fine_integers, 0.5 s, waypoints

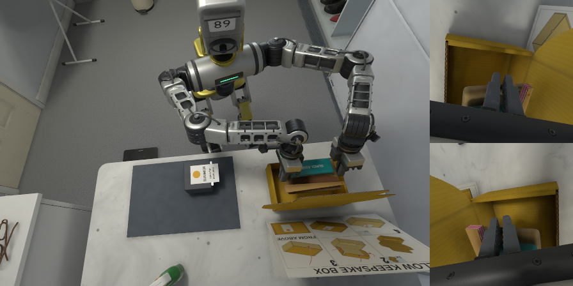R 529 59 150, 37 -15 -91, -90 19 -40, 7. L 573 254 149, 40 -3 -92, 89 -22 40, 6. Base. Camera 656 -168 910, -40 4 -91, 29 95 -8
52874,5920,14977,-18055,22584,-5346,691,57262,25411,14928,22140,17592,4377,600,0,0,0

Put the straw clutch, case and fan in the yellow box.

53509,6463,14254,-18029,22395,-5187,840,57773,24933,14158,22153,17394,4314,799,0,-2,-1
